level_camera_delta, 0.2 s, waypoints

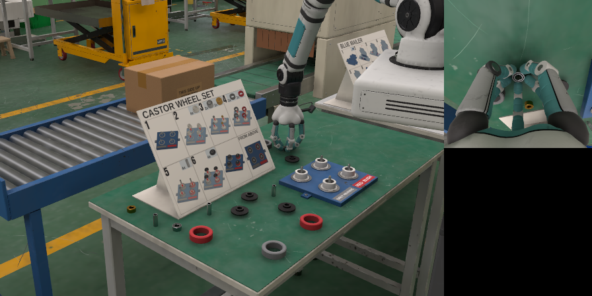R 225 705 1683, 0 100 0, -44 0 -90, 24, tips 0 -19 147, 19 -6 147, 12 17 147, -12 17 146, -20 -7 146. Base. Camera 722, 0 39 92, 100 -1 0

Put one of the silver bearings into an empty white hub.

R500500500500500500493t500504500i495502500m498498500r502496500l504501500 B500500500
